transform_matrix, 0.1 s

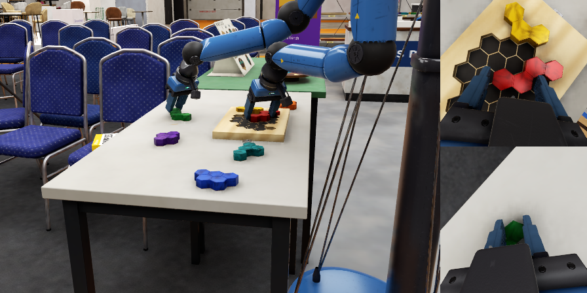R 659 -158 28, 45 -30 -84, -55 -83 0, 30. L 350 -85 41, 31 -45 -84, -83 -56 0, 72. Base. Camera 108 1252 379, 25 -92 -31, -96 -26 -1
right matrix: 0.701 -0.553 0.449 0.659 -0.464 -0.833 -0.301 -0.158 0.541 0.003 -0.841 0.028; gripper: 0.030
left matrix: 0.470 -0.826 0.312 0.350 -0.690 -0.564 -0.453 -0.085 0.550 -0.002 -0.835 0.041; gripper: 0.072
base: 0.000 0.000 0.000

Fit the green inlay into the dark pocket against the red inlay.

right matrix: 0.701 -0.553 0.450 0.659 -0.465 -0.833 -0.299 -0.158 0.541 0.000 -0.841 0.029; gripper: 0.000
left matrix: 0.471 -0.825 0.311 0.350 -0.690 -0.565 -0.453 -0.085 0.549 -0.002 -0.836 0.043; gripper: 0.078
